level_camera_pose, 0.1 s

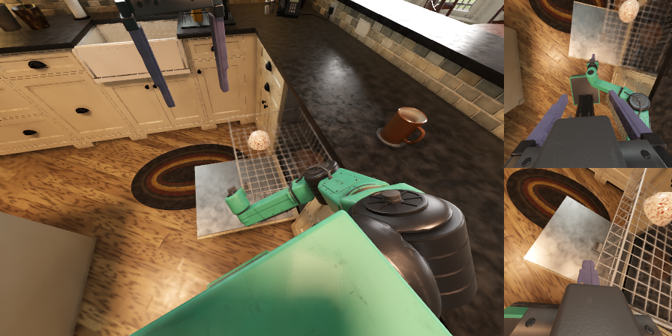R -79 728 352, -13 83 55, 84 -21 51, 0. L -88 154 256, 0 100 0, 89 0 46, 80. Camera 1363, 0 83 56, 100 0 0
R480682338487583555584479551000 L478538314500600500589500546080

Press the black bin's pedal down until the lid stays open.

R487682339489583555585479548000
